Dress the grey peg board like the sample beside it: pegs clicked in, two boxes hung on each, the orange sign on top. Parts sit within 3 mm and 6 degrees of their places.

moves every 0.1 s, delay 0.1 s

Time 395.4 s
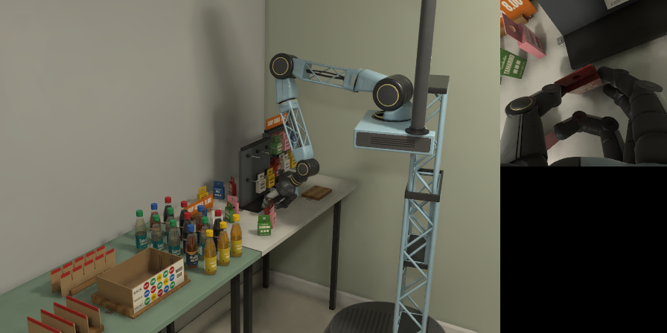C519 R523769899444576532575530560059t500462677i530530678m500544678r470475619e537609914

Rt500509497i500492498
hold
hold
R500496500
R500490500
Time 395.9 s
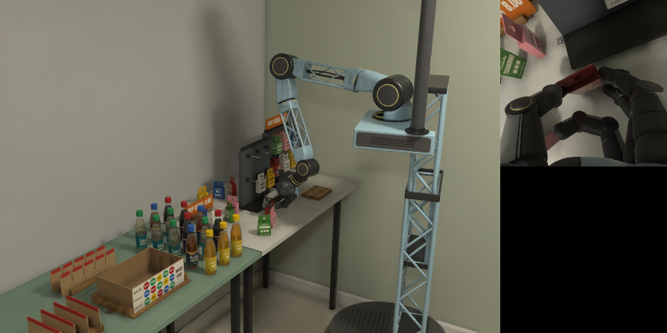C519 R523768899444576532575529560057t500464675i530531678m500544678r470475619e537609914

R499481502500501500500
R497473506499502500500e506468499
R492470513498505500500
R488472518498507500500
R485480520498507501500
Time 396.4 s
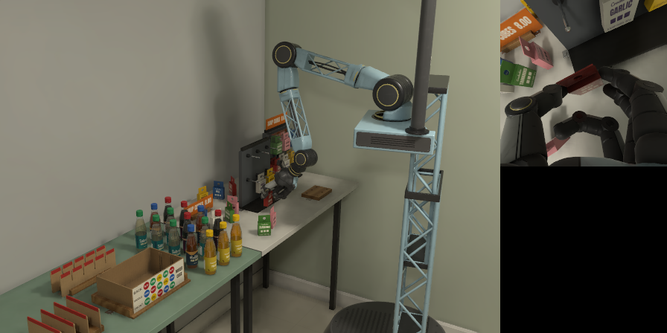C519 R520755904446577534578531554057t500464675i530531678m500544678r470475619e542593915

R484489519498505501500
R486497513
R491500507500501500500
R496501502
hold
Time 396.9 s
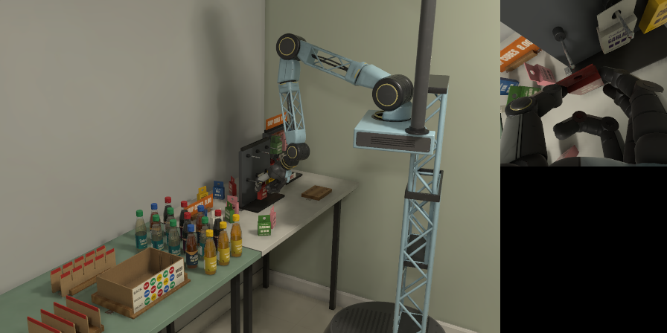C519 R514753910447577535581532550057t500464675i530531678m500544678r470475619e544589917

hold
hold
R499500501501500500500
R496501502
R493501503502500501500
R491501504502500501500
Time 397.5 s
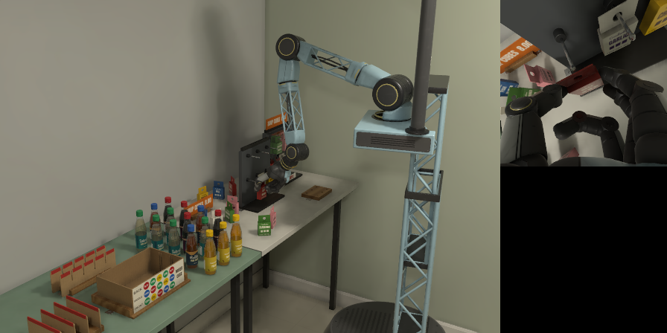C519 R513753911447577536581532550057t500464675i530531678m500544678r470475619e543589916

R489501506
R486500508501500500500
R484500510
R484500510
R486500510e500499498
